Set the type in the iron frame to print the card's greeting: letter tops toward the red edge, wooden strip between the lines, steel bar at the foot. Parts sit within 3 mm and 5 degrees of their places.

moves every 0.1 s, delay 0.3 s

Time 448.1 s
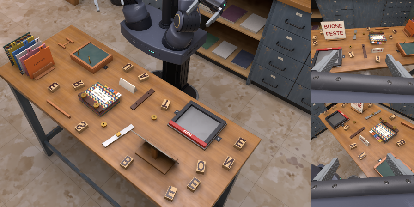C550 R449714577525563427403509476110e455668695 L547701536432544442437504577110e545670635

hold
B503503500
B512511499
B524523498
B535533497
B541538496
B544540496
B539536496
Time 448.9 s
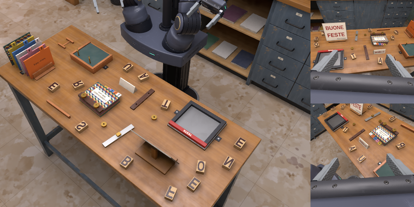C550 R449714569524563426403509476110e455668689 L548701528432544442437504578110e546670629

B533531497
B523522497
B512511499
hold
hold
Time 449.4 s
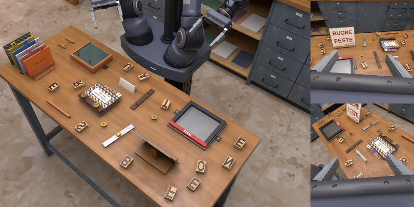C550 R450714542524563426403509477110e458668662 L548701500431544443438504579110e547670601

hold
hold
hold
hold
hold
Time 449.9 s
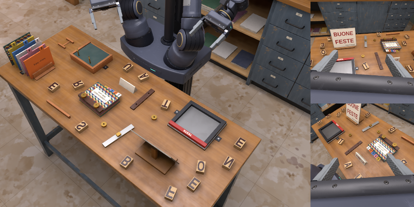C550 R450714541523563426403509477110e458668659 L548701498431544443438504579110e547670597

L500505491
L499512481501499499492
L498520467503499498500
L498526457503498497486
L498530452503498497500
L498531450503498497490
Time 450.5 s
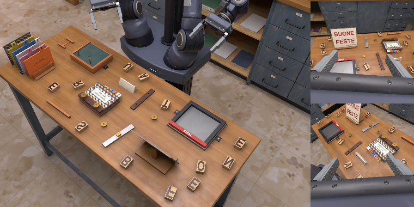C550 R450714541523563426403509477110e458668658 L548703494431545443438504578110e549668595

L498530451503498497500
L498530450503498497495
L498531449503497497500
L498530450503497497494
L498530451503497497500
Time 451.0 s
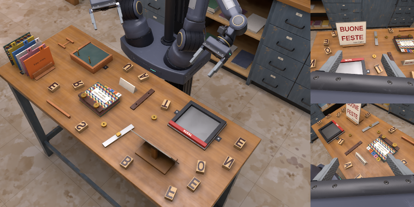C550 R450714541523563426403509477110e458668658 L546718471435552444436503577090e559659572

L498529451503498497494
L498530450503498497500
L498530450503498498494
L498530450503497497500
L498529450502497497495
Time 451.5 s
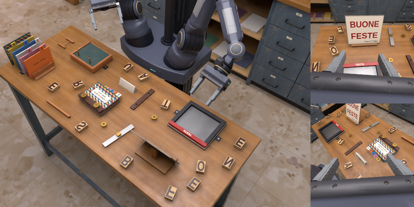C550 R450714540523563426403509477110e458668659 L545734445440558445434501575073e567658542

L498529451502498497500
L498530450503498497494
L498529451503497497500
L498529450503497497494
L498529451503498497500
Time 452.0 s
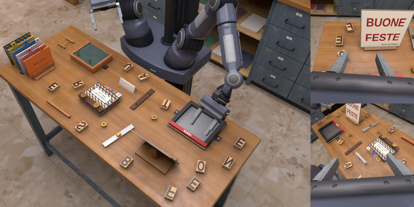C550 R450714540523563426403509477110e458668659 L543749420445564447431500573062e567666514

L498529451502498497496
L497528456502498498500
L496527461502498498500
L494523472
L493517483
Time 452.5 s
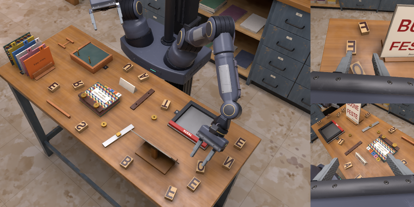C550 R450714540523563426403509477110e458668659 L542765395450570449429500570046e563681490

L495509493
L498502498
hold
hold
hold
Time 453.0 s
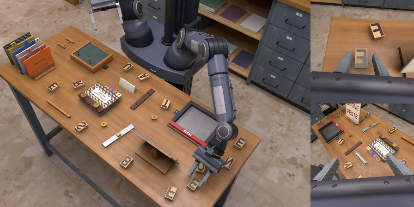C550 R450714540523563426403509477110e458668659 L539777382452572450428499569046e559695478

hold
L501498502
hold
L500498502
L500498502
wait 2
L500499500500499500500
L499502499500497500500
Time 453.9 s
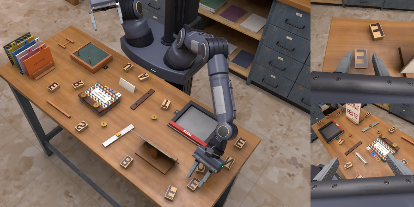C550 R450714540523563426403509477110e458668658 L539776382452572450428500569046e559694478

L499504499500496500500
L499505500500496500500
L500504500499497500500
L499505500499498500500
L500505500
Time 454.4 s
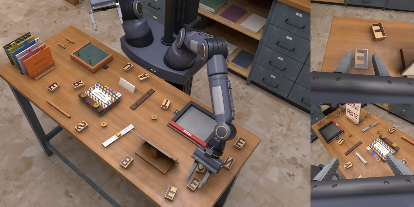C550 R450714540523563426403509477110e458668658 L539778381454572448425500566046e558695478

L499505500500499500500
L499503500
L499501500
hold
hold
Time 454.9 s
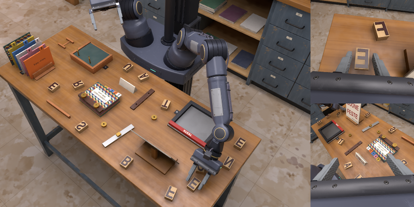C550 R450714540523563426403509477110e458668658 L538781380456572446423500564046e558696478

L500498501500500499477
hold
L500498501500500500500
hold
hold
hold
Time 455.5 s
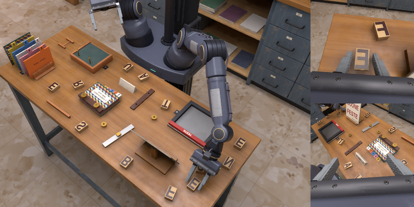C550 R450714540523563426403509477110e458668659 L538781380456572446423501564046e557696477

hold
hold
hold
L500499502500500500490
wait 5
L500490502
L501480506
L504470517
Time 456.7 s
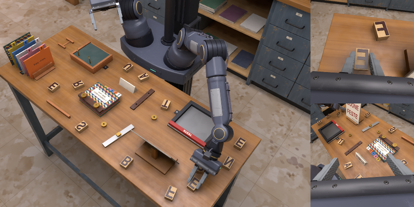C550 R450714540523563426403509477110e458668658 L538781380456572446423500564031e558696477

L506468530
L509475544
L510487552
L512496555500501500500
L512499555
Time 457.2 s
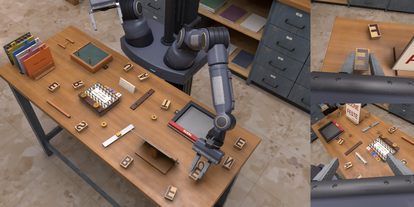C550 R450714540523563426403509477110e458668659 L540771386456572446423500564032e559687484

L512499557
L511499556
L512500556
L511501553
L509502542
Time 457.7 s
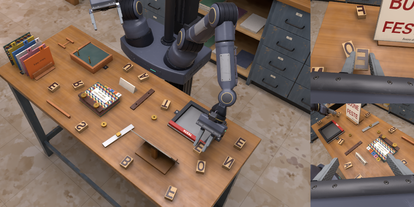C550 R450714540524563426403509477110e458668658 L546768416456572446423501564031e566672502

L506503529500501500500
L503502514
hold
L500500501
hold
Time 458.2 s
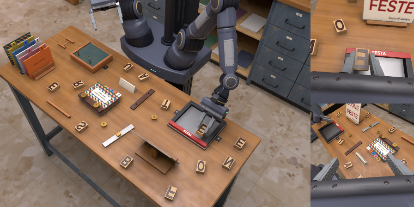C550 R450714540523563426403509477110e458668658 L551769437456572446424501564031e569665516

L500501501
L501508500
L502515500501500500500
L502518500
L501516500
L500511501
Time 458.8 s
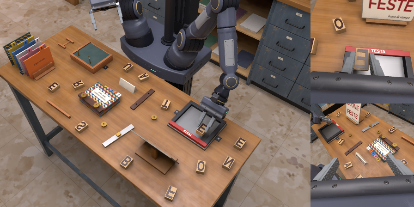C550 R450714540523563426403509477110e458668658 L551770438455572447424501565031e569665515

L500507501500501500510
L500503501500500500505
hold
hold
hold
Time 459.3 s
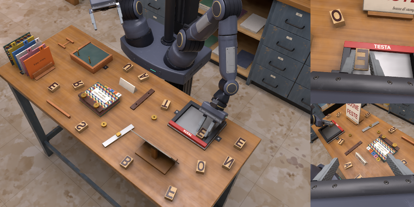C550 R450714540523563426403509477110e458668658 L552777437455572447424500565031e570669509

hold
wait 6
L499498501
L499494501
L500487500
L503479497499500500504
